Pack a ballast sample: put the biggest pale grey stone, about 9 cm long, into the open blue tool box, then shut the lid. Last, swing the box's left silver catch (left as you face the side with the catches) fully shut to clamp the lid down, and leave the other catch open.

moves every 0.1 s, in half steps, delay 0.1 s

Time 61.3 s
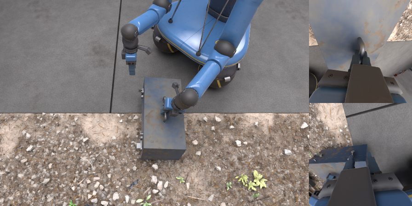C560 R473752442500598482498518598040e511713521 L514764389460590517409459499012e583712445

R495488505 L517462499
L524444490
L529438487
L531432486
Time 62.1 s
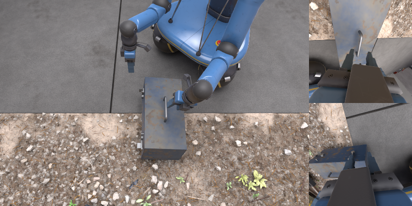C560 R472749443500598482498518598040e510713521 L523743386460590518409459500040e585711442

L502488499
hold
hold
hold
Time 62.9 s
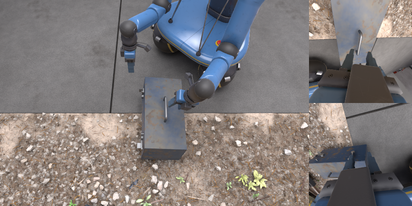C560 R472749443500598482498518598040e510713521 L525740385460590519409459500040e585711441

hold
hold
hold
hold
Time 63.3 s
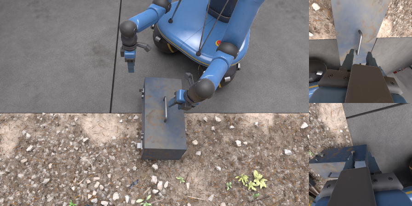C560 R472749443500598482498518598040e510713521 L525740385460590519409459500040e585711441

done
